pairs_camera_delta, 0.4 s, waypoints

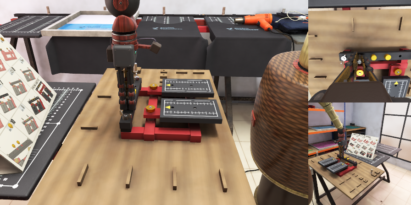R -76 -3 734, 0 87 50, 4 -50 87, 14. Camera 461, -1 -87 -50

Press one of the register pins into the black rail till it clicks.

position x=+1 y=+0 z=-1 rotation rx=-0.2 ry=+0.1 rz=-0.2 grip=+11
